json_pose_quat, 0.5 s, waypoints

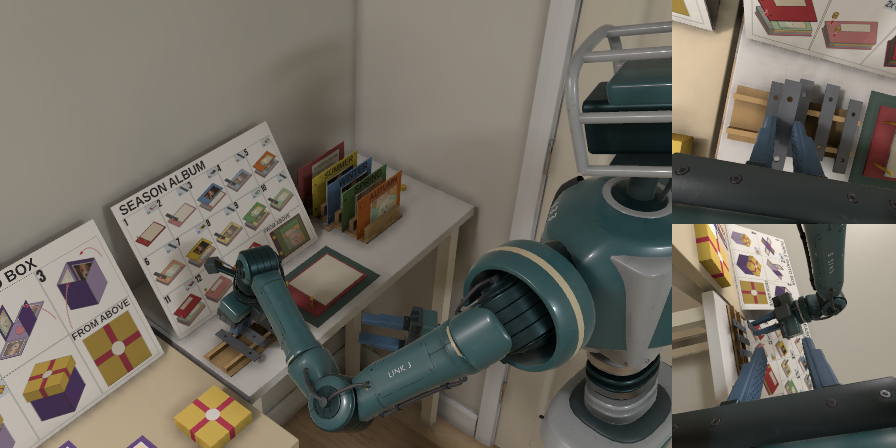R 358 213 121, 74 66 12, -11 -6 99, 42. L 570 349 64, 33 2 -94, 14 -99 3, 19. Base. Camera -358 922 1155, 59 -52 -62, -66 -75 0
{"right": {"position": [0.358, 0.213, 0.121], "rotation": [0.317, 0.265, 0.608, 0.678], "gripper": 0.042}, "left": {"position": [0.570, 0.349, 0.064], "rotation": [0.002, 0.983, 0.073, 0.170], "gripper": 0.019}, "base": [0.000, 0.000, 0.000]}

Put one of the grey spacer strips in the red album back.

{"right": {"position": [0.345, 0.217, 0.111], "rotation": [0.313, 0.287, 0.617, 0.663]}, "left": {"position": [0.586, 0.227, 0.063], "rotation": [0.020, 0.982, 0.079, 0.171], "gripper": 0.010}}
